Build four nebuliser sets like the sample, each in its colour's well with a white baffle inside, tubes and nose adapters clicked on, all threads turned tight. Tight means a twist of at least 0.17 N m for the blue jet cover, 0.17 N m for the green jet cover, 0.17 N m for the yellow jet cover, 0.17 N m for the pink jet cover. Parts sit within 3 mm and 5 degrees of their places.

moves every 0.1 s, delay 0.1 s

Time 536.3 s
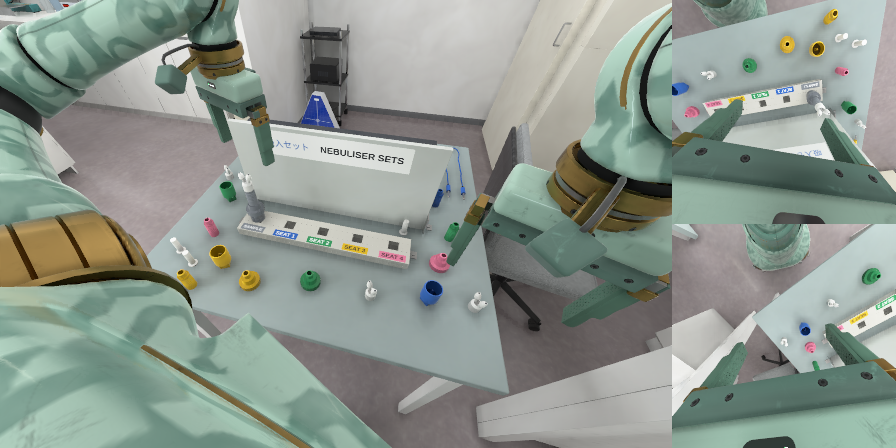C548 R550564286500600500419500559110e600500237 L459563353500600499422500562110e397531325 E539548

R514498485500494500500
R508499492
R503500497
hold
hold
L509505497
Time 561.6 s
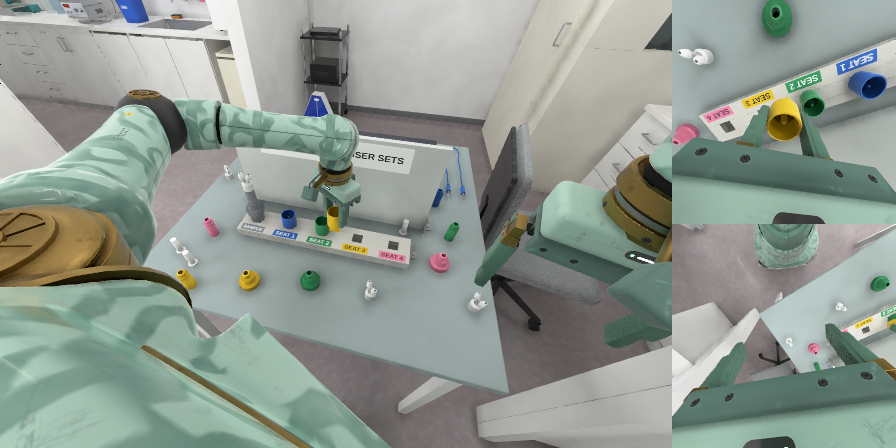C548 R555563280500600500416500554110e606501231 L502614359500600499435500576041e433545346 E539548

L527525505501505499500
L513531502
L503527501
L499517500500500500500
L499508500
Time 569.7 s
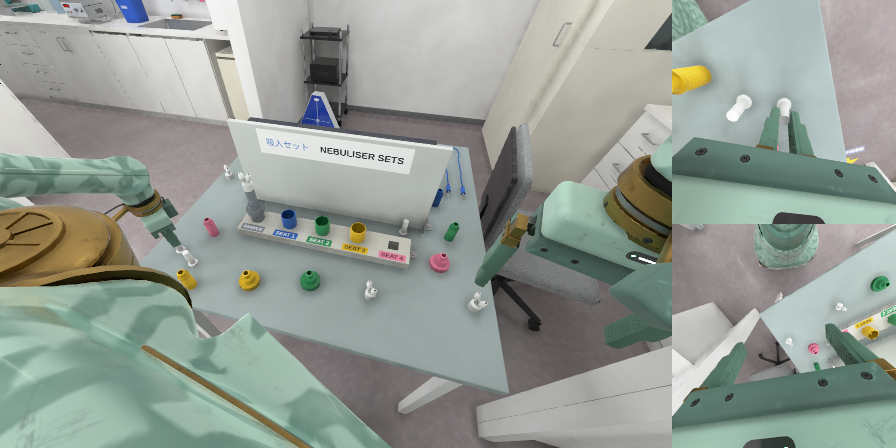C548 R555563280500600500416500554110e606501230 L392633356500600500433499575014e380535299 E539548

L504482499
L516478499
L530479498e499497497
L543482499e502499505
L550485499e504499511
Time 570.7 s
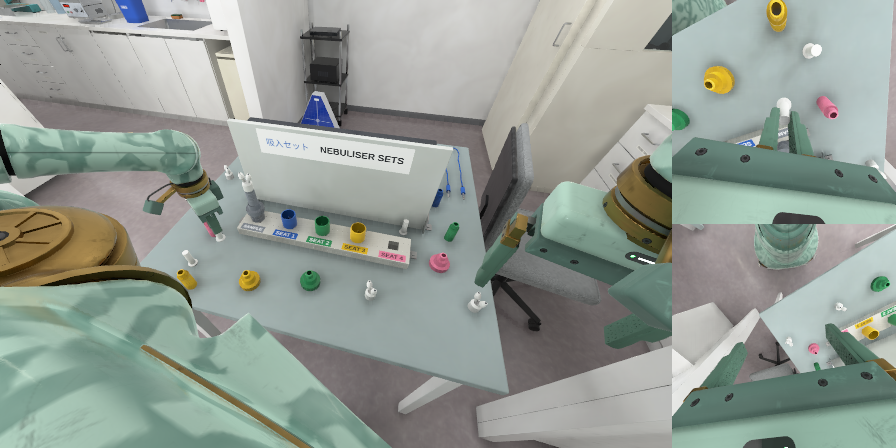C548 R555563280500600500416500554110e606501230 L428618355499600501433499575014e382534305 E539548

L553487498
L553487501
L552488506
L547490517
L540492528
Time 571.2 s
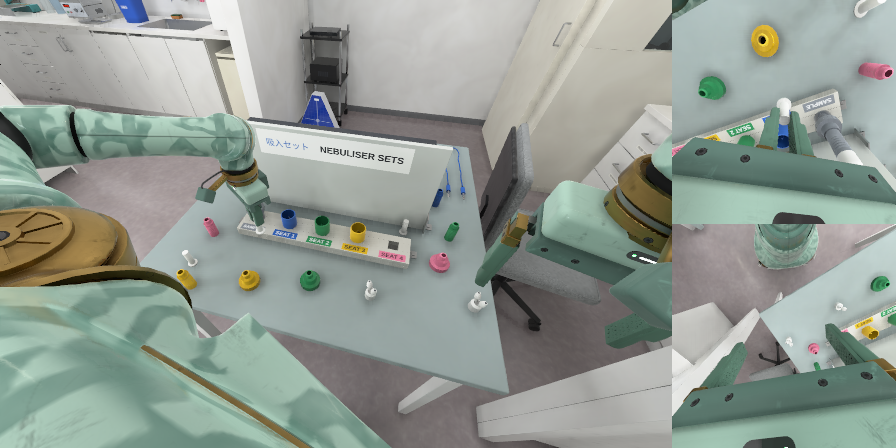C548 R555563280500600500416500554110e606501230 L455611356500600500433500575014e392537320 E539548

L528495537
L517499540
L508506531
L504511518
L501510507
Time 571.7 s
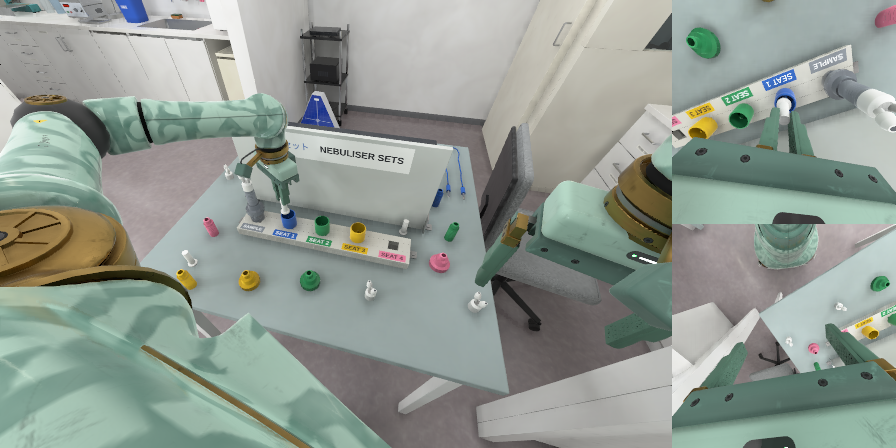C548 R555563280500600500416500554110e606501230 L466612373500600499433500575014e407542333 E539548

L500505502
Le501496501
hold
hold
L499500499
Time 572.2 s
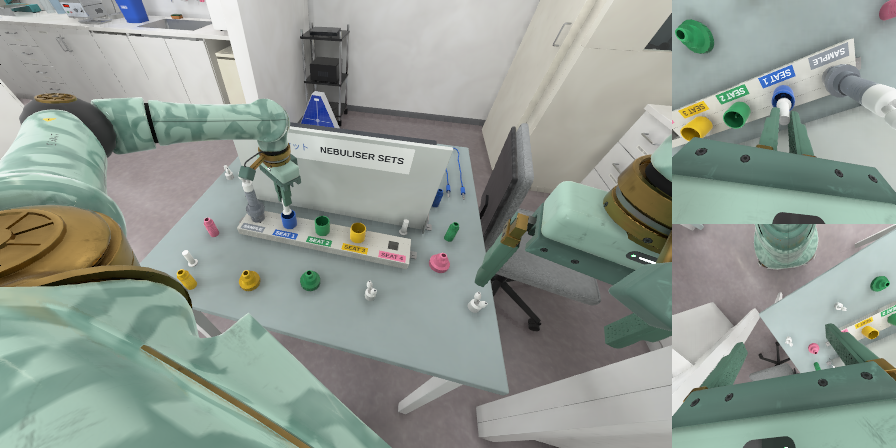C548 R555563280500600500416500554110e606501230 L466614374500600500433500575014e408542335 E539548

hold
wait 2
L500506500
L501512499
L501519499
L501522500
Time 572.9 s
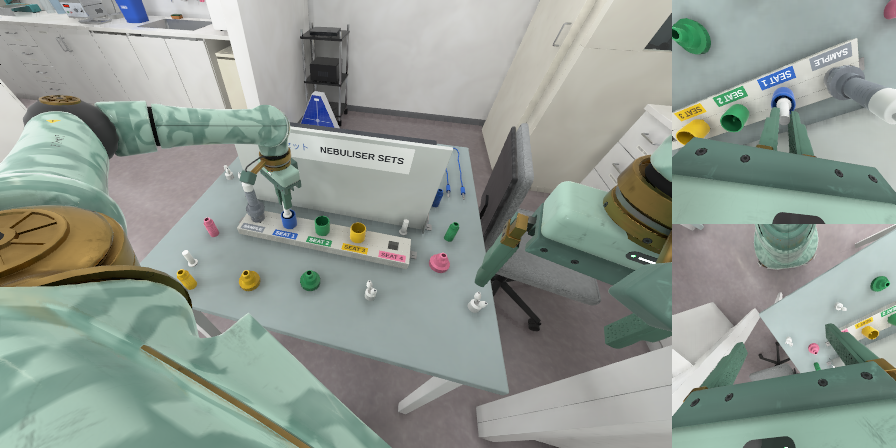C548 R555563280500600500416500554110e606501230 L466617374500600500433500575014e409543335 E539548

L500520500
L500514500
L500507499
hold
hold
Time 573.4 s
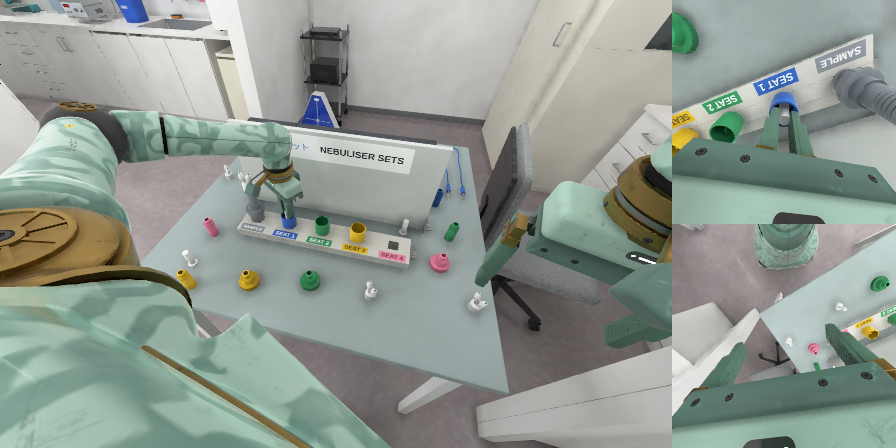C548 R555563280500600500416500554110e606501230 L466625374500600500433500575014e411545336 E539548

hold
L500500500500500500514
hold
hold
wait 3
L500490499
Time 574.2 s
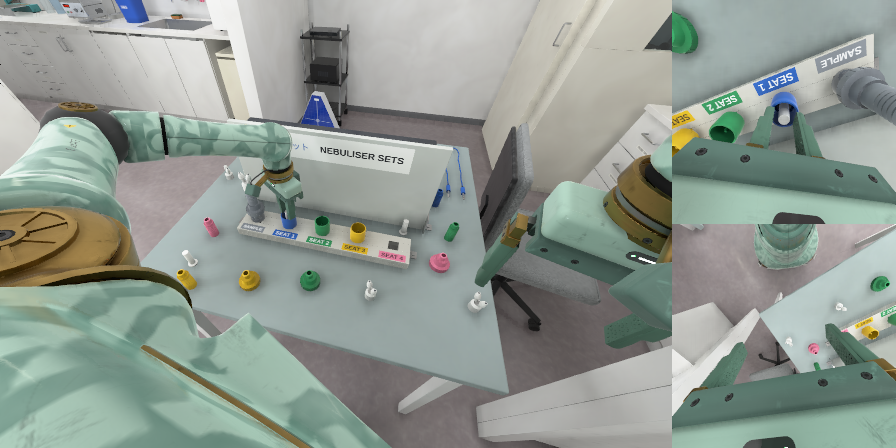C548 R555563280500600500416500554110e606501230 L466625374500600500433500575028e411545336 E539548

L499479499
L495466497
L488461495
L476470489
L463487483500500500503
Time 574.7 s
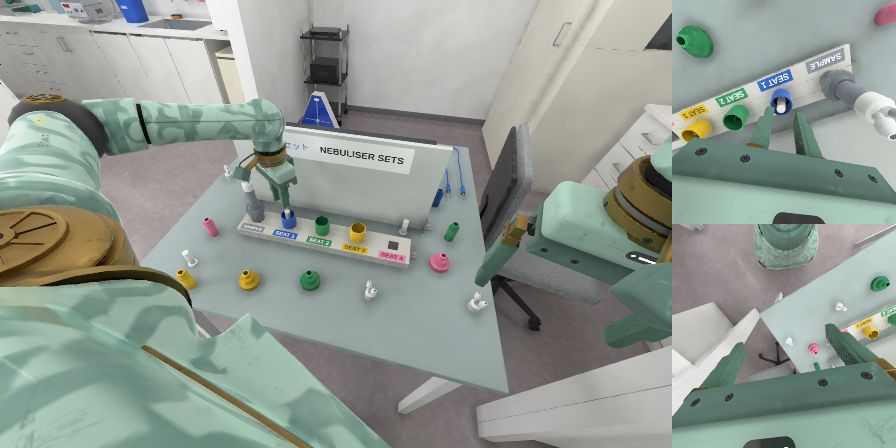C548 R555563280500600500416500554110e606501230 L463612373500600500433500575028e406542333 E539548

L455500479
L451507477
L451510477
L451511477
L451511477e477491464
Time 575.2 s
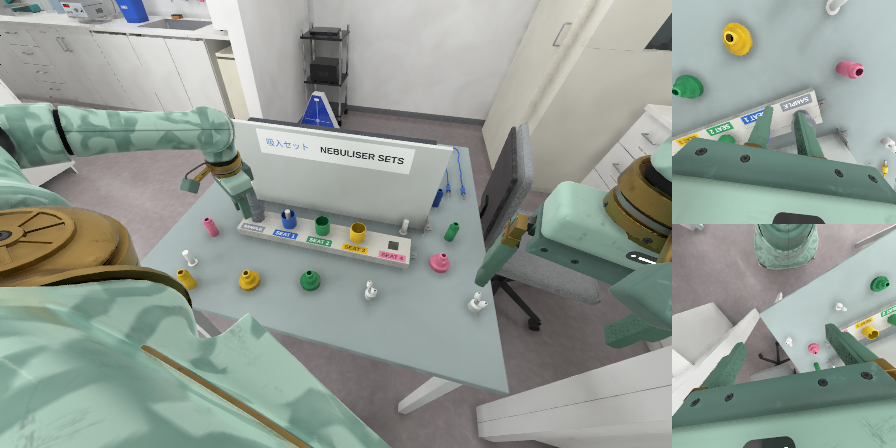C548 R555563280500600500416500554110e606501230 L440613362500600500433500575031e390536318 E539548

L451510477500500500503e478492461
L451510478e482493463
L451510478e485492464
L453510479e488495466
L458511480
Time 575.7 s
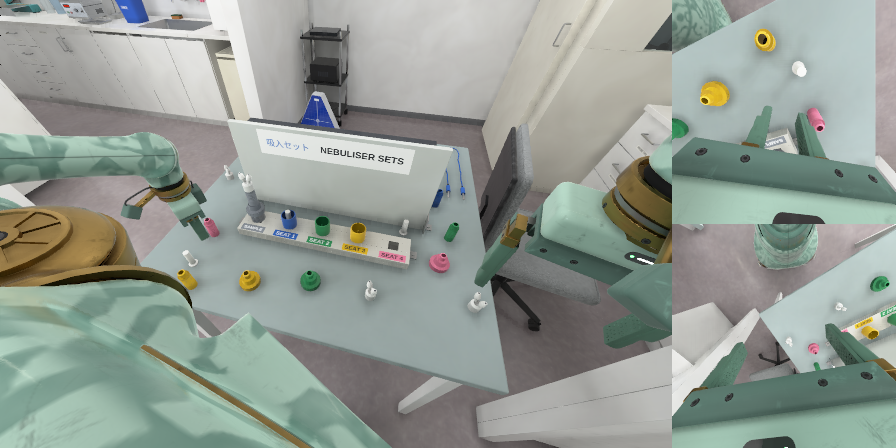C548 R555564280500600500416500554110e606501231 L414619351501600500434500575034e379532298 E539548

L470514486
L483516492
L494512497
L499506500
hold
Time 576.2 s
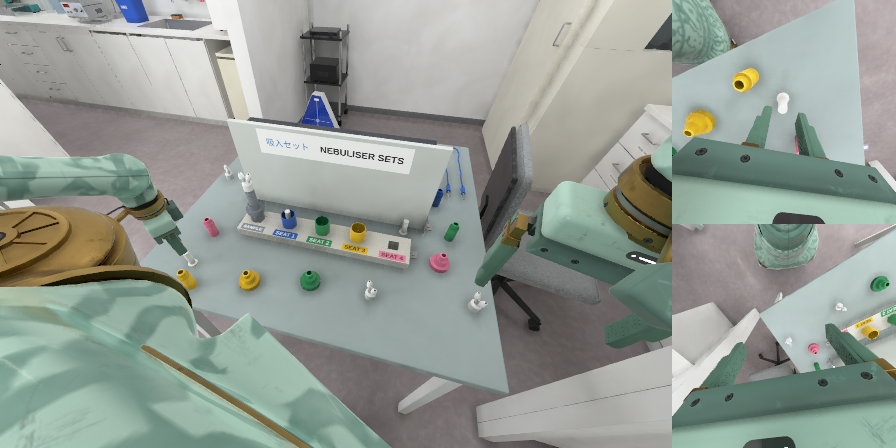C548 R555563280500600500416500554110e606501230 L404625345501600500433500575034e377531290 E539548

hold
hold
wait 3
L501509499499500500497
L502517499499501501493
L502520500
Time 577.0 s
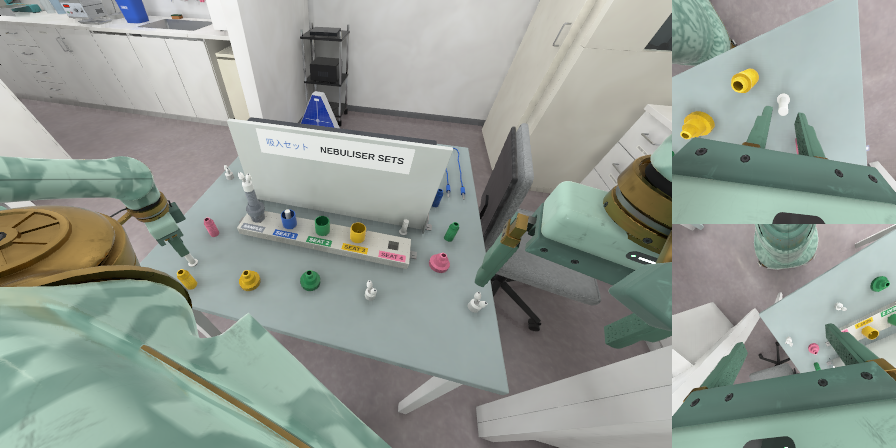C548 R555563280500600500416500554110e606501231 L404628345500600499434501575027e377532292 E539548

L501516501e502506508
L500509500e500505502
hold
hold
L500500500500500500485
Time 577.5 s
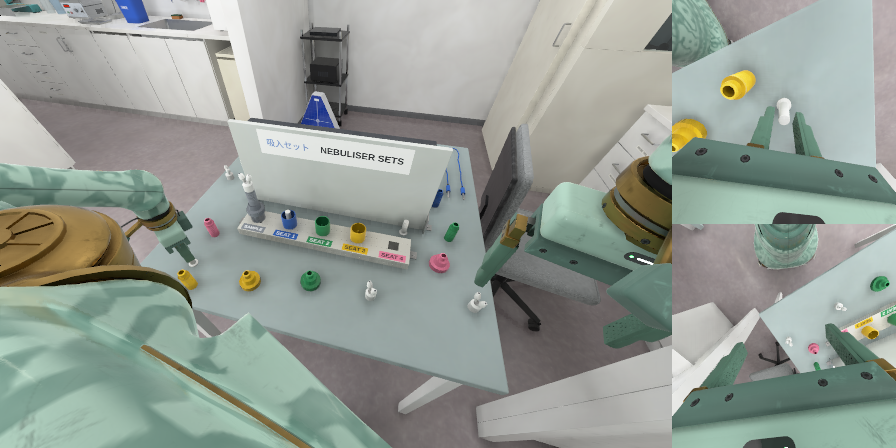C548 R555564281500600500416500554110e606501231 L404634346500600499434500575027e378534296 E539548

hold
hold
hold
L500500499500500500497
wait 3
L501491500
L504482501
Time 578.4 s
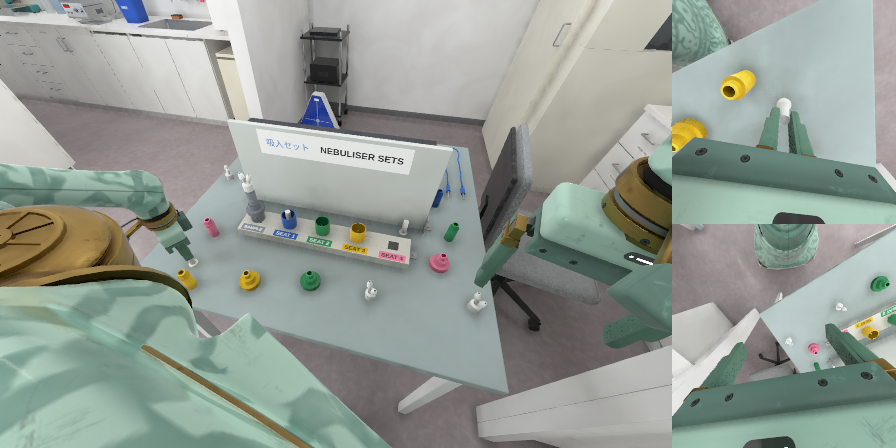C548 R555564280500600500416500554110e606501231 L404634345500600499434500575014e378534295 E539548

L517478504
L531480508
L544484512500499499500
L550488513e510507526
L553489514
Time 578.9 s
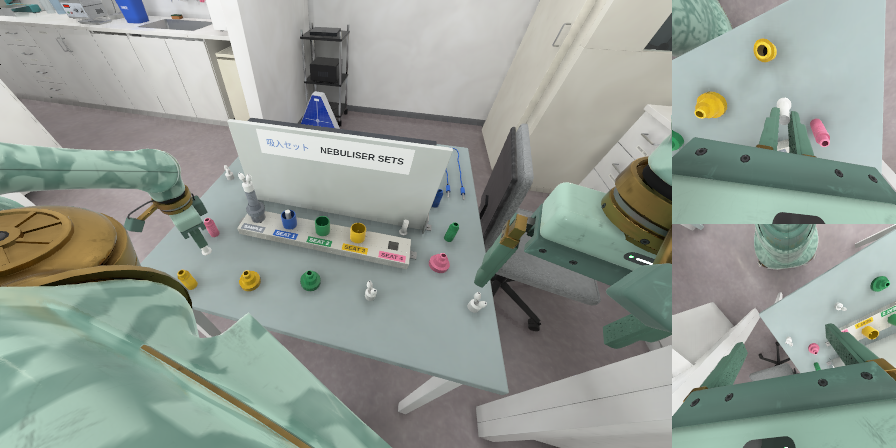C548 R555564280500600500416500554110e606501231 L418624349500600499433500575014e380532299 E539548

L554489514
L553489514
L553489513
L553489513
L553489513
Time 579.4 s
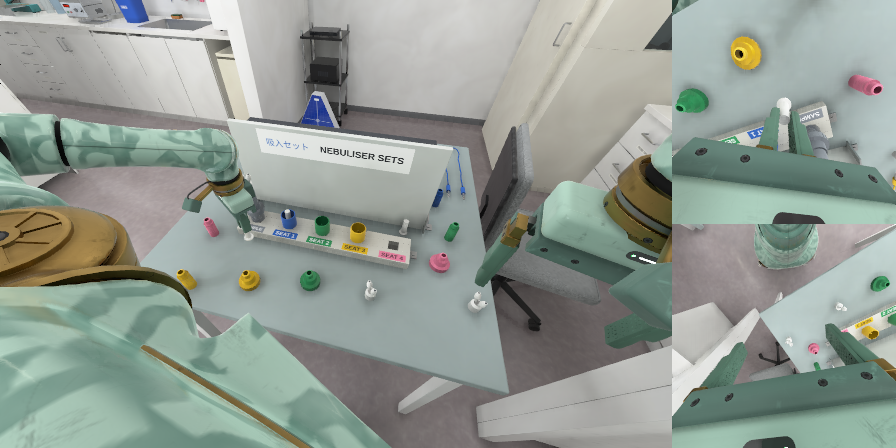C548 R555563280500600500416500554110e606501230 L446618356500600499433500575014e389537316 E539548

L553489514
L553489514
L553489514e539506531
L552489513501500500500e540503528
L549489512e541500525
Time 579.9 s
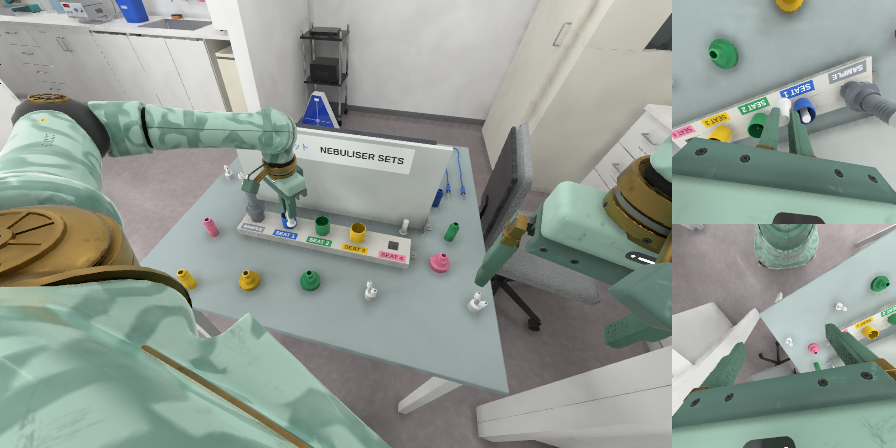C548 R555564280500600500416500554110e606501230 L473613364500600499433500575014e407542334 E539548

L544492510
L531500508
L518508504
L506509502
hold
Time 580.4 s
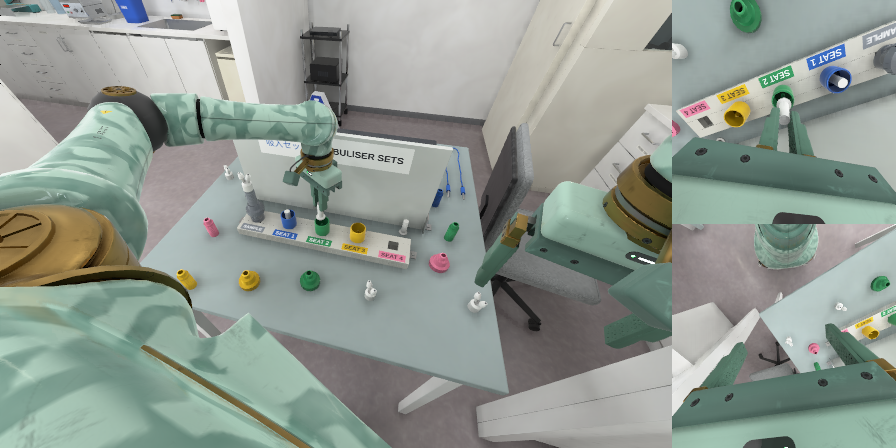C548 R555563280500600500416500554110e606501230 L490613368499600500433500575014e424543343 E539548

L500501500
hold
hold
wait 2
L500506500500500499500
L501514500
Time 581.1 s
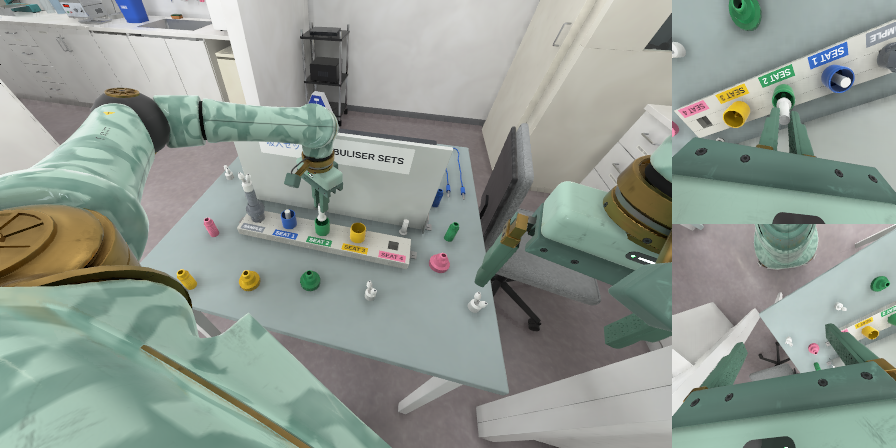C548 R555563280500600500416500554110e606501230 L490614368500600500433500575014e424543343 E539548

L501522500
L500525500
L500522499
L500516499
L500508500
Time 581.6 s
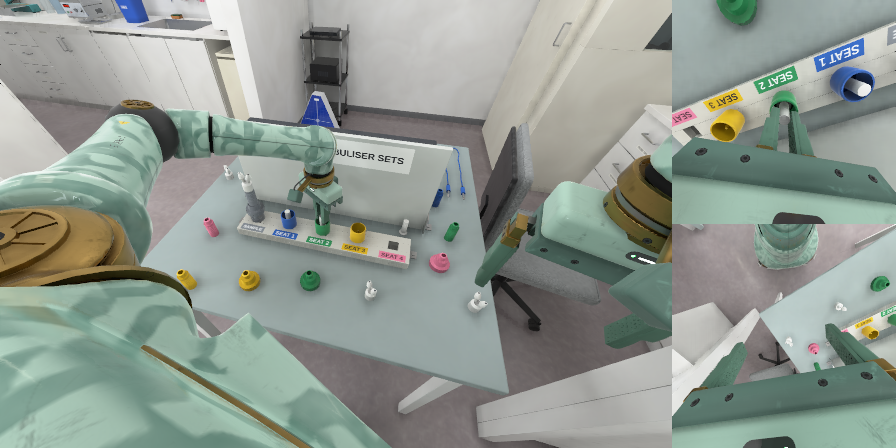C548 R555563280500600500416500554110e606501230 L491625368501600500433500575014e426548343 E539548

hold
hold
hold
L500502500500500500514
hold
hold
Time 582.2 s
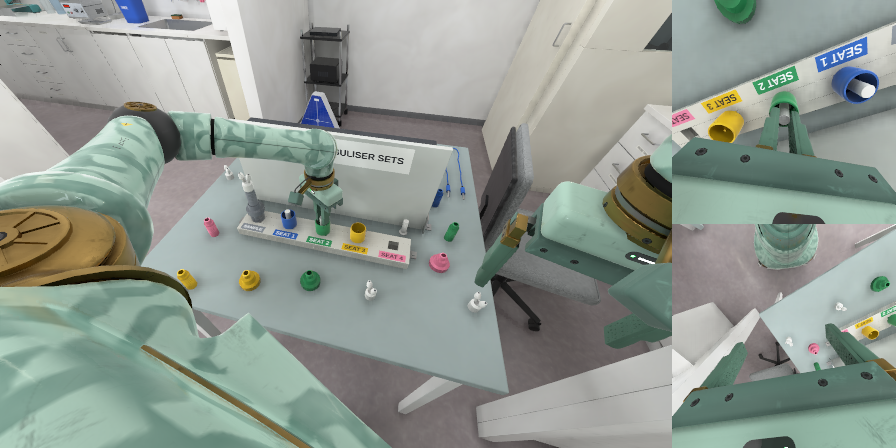C548 R555563280500600500416500554110e606501231 L491625368501600500433500575027e426548343 E539548

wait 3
L499493500
L501482500501499500500
L511471501502497498500
L522469501503494496503
L536481502505490494500
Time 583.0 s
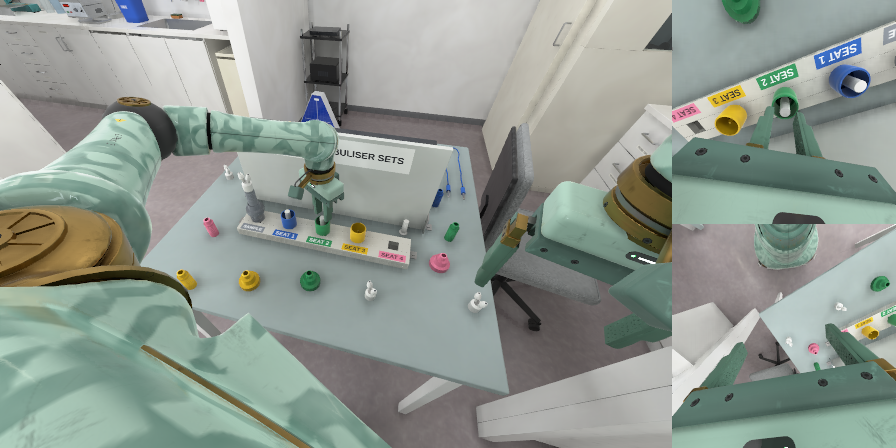C548 R555563280500600500416500554110e606501230 L492619368501600502432500573028e426546343 E539548

L546495503508486493500
L552503504509485493500
L553505504510485493500
L552505504510484493500
L552505504510484493503
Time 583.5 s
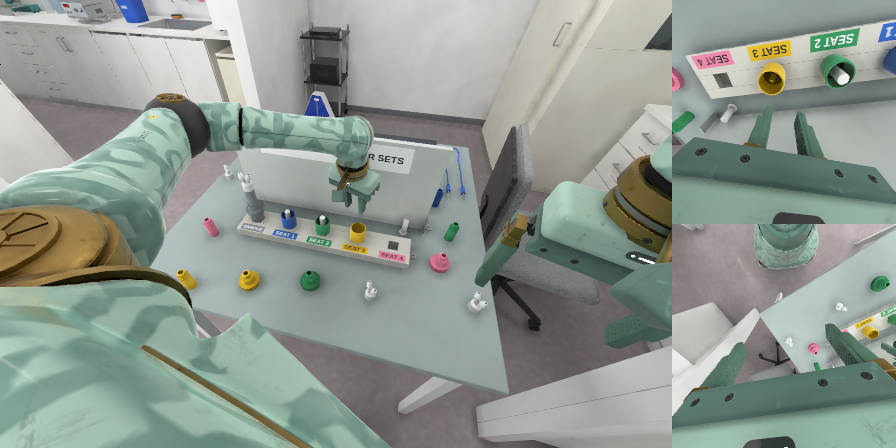C548 R555563280500600500416500554110e606501230 L515616370511598516417500556031e440547347 E539548

L551505504511485494500e547504501
L551505504511485495500
L547504504511486496500
L541505503510487497500
L529510502508491498500
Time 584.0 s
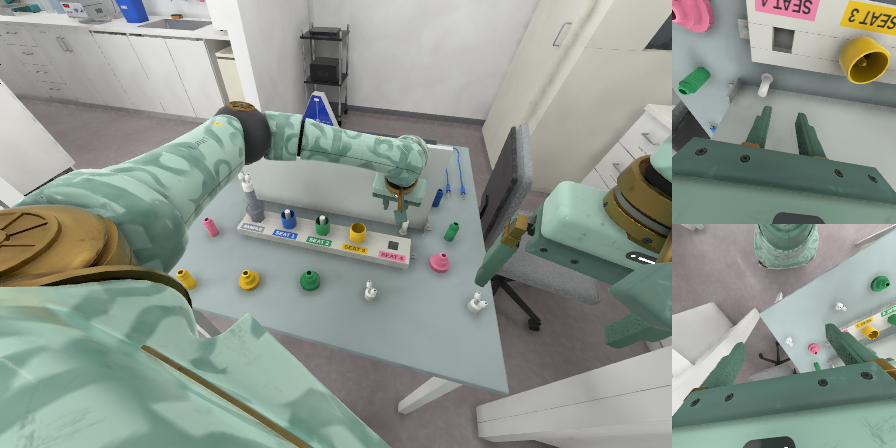C548 R555563280500600500416500554110e606501230 L541618372512592536405500532034e465550346 E539548

L516515502505495498500
L506512501502498499500
L501505501
L499501500
L499501500
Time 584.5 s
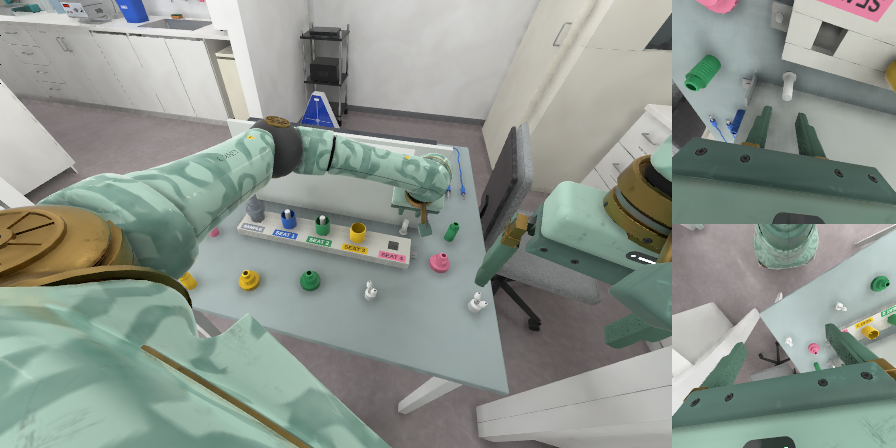C548 R555563280500600500416500554110e606501230 L550623373511589544403500523034e475554343 E539548

hold
hold
hold
L500509498500500500497
L500518497500500500493
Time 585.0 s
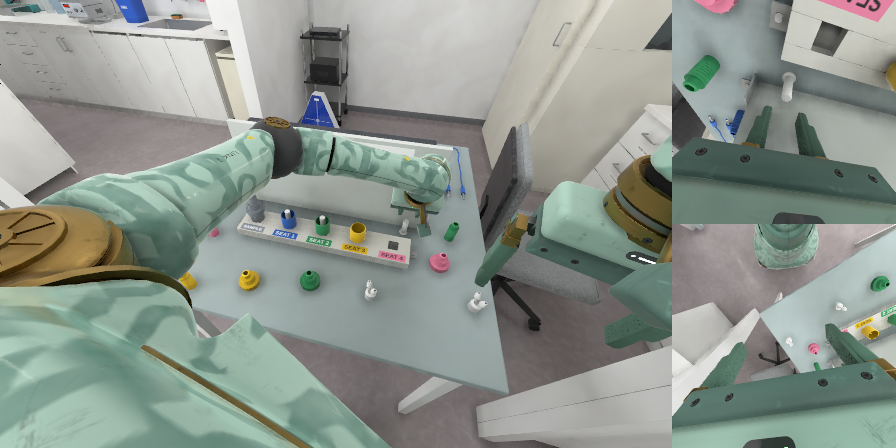C548 R555563280500600500416500554110e606501230 L550624373511589544403501523034e475554343 E539548

L500521498
L500517499
L500509499
L499503499
hold
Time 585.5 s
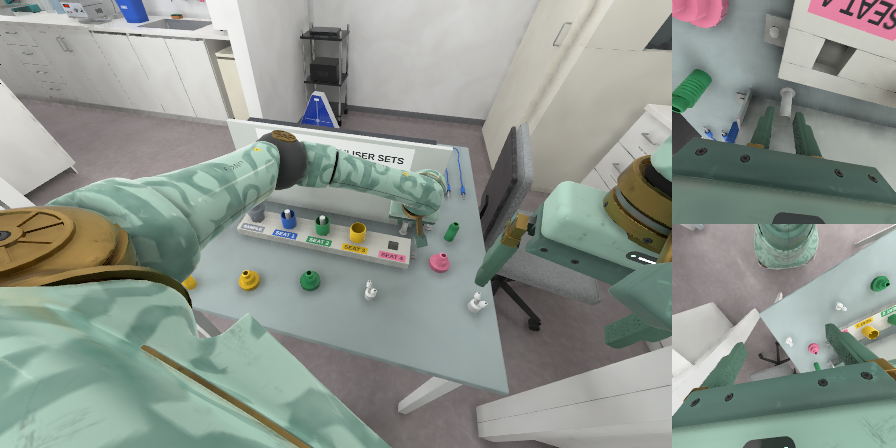C548 R555563280500600500416500554110e606501230 L550632373511589544403500523027e476559342 E539548

L499499500500500500485
L500499500
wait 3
L500500500500500500497
hold
hold
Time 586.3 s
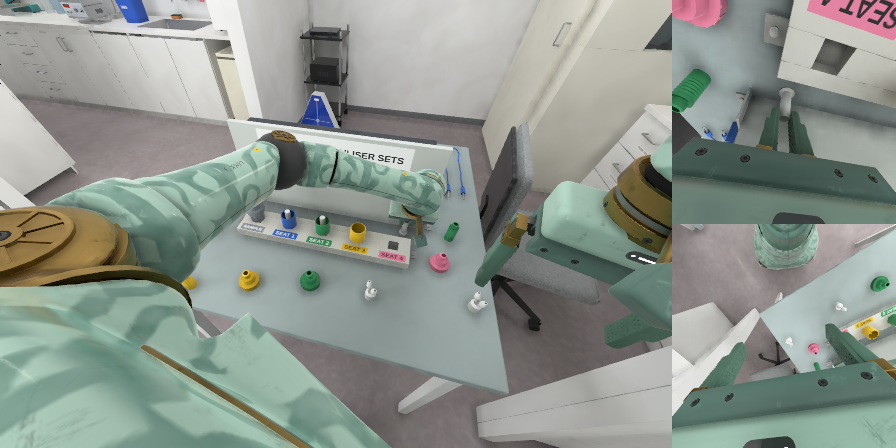C548 R555563280500600500416500554110e606501230 L550632373511589544403500523014e476559342 E539548

L499491499
L497481499
L489469497
L478463493e475477512
L466467489
L457476487500500501500
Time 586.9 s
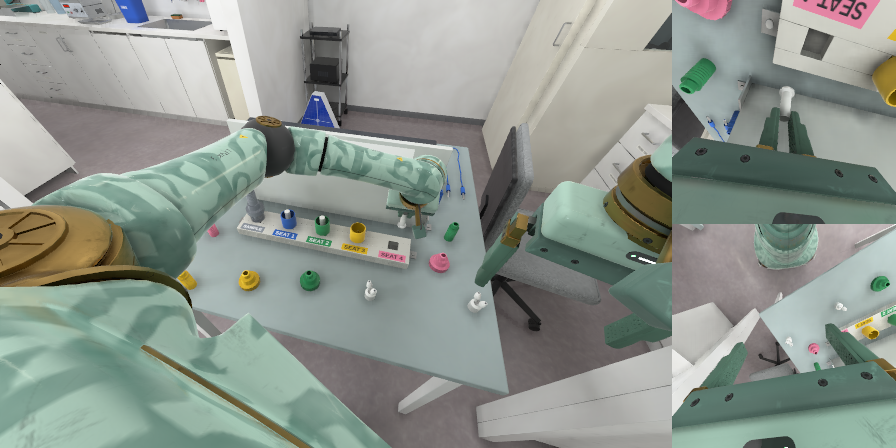C548 R555563280500600500416500554110e606501230 L545621371511589544403501523014e470553345 E539548

L452482486
L452483486
L455485487500500501500
L462489489
L473498492
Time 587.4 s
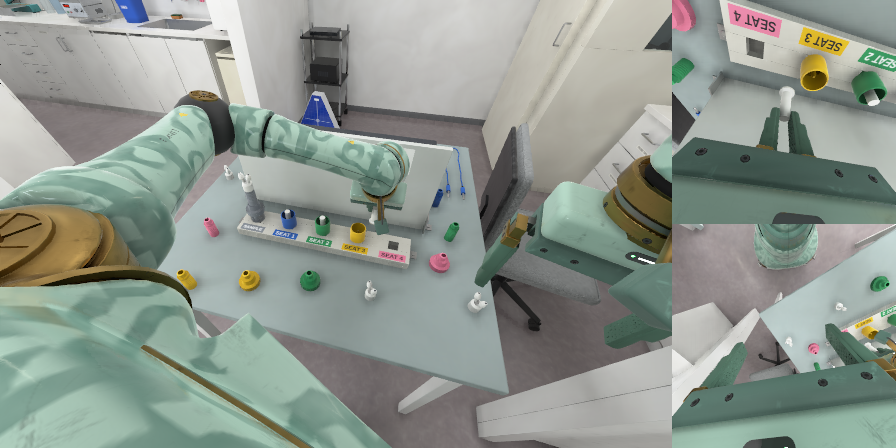C548 R555563280500600500416500554110e606501230 L523611365511589544403500523014e447546348 E539548

L484507495
L493508498
L498504499
hold
L500501500
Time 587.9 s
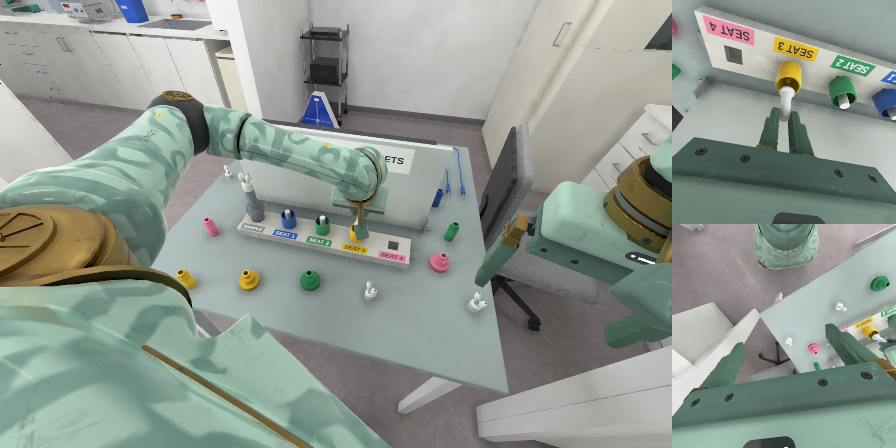C548 R555563280500600500416500554110e606501230 L515612362510589544403499523014e440546347 E539548

hold
hold
hold
L499506498500500499500
L499513498499500499500
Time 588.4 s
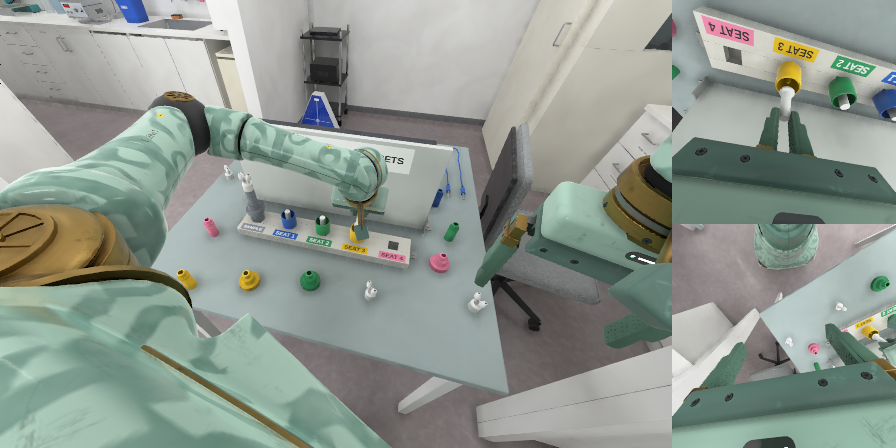C548 R555563280500600500416500554110e606501230 L515613363510589544403499523014e440546347 E539548

L499520498
L500523500
L500521499
L500515499
L500508499
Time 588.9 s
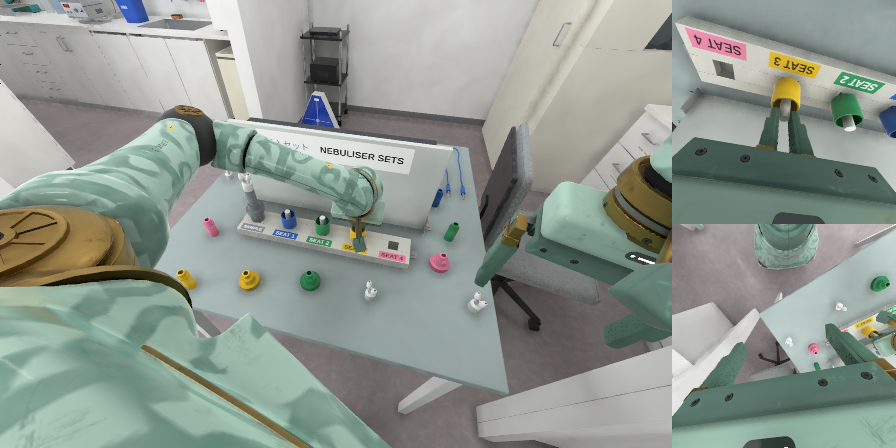C548 R555563280500600500416500554110e606501230 L515623362511589543403500523014e441551346 E539548

Le500497501
hold
hold
L499501500500500500514
hold
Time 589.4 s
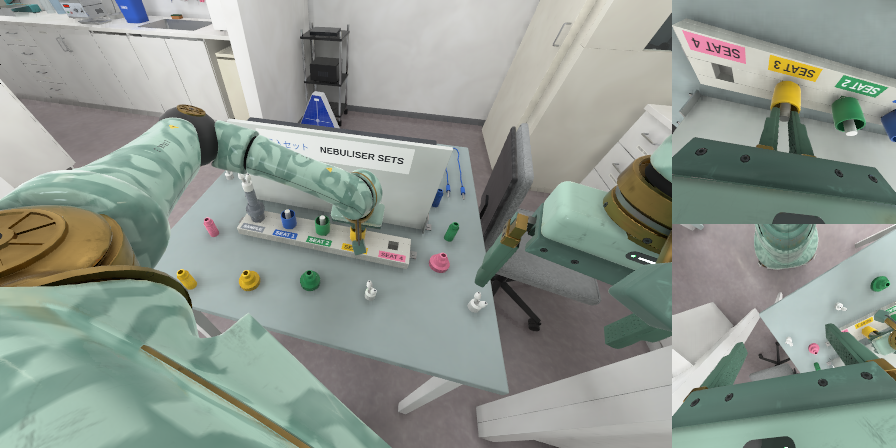C548 R555563280500600500416500554110e606501230 L515624362511589544403501523015e441551347 E539548

hold
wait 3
L500491500
L498483498499500500505
L492482492497498500500
L484486485494495501510
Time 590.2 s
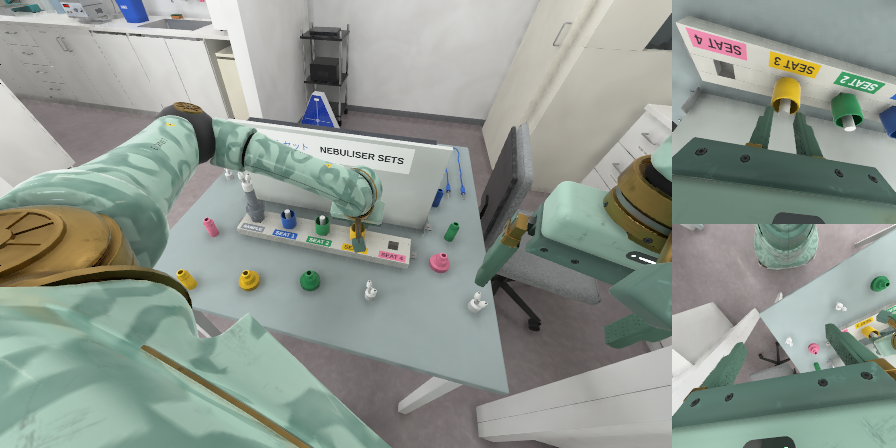C548 R555563280500600500416500554110e606501230 L514621362511590543403501523033e440549346 E539548

L476494477490492502500
L470501470487490502509
L466505467486490502500
L465505466485489502509
L466505466485489502500
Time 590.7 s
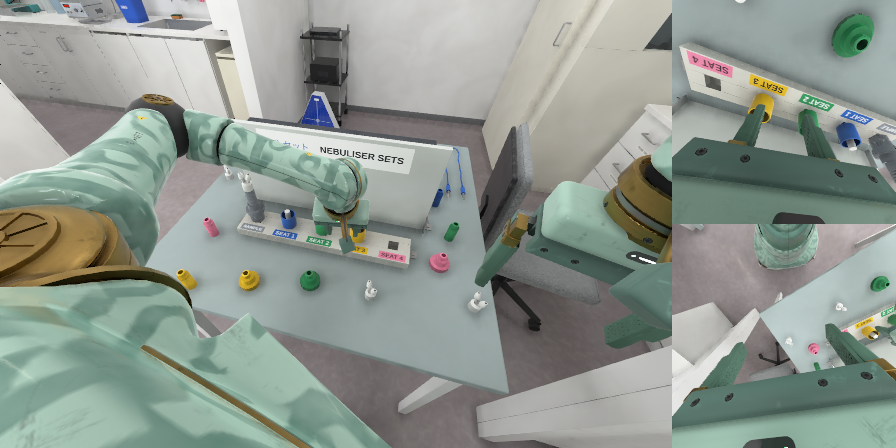C548 R555563280500600500416500554110e606501230 L502618350504596528400501510052e431546345 E539548

L467505466485489501507
L470505469486490500500
L474506473488492500500
L482511482492494500500
L490515489495497500500
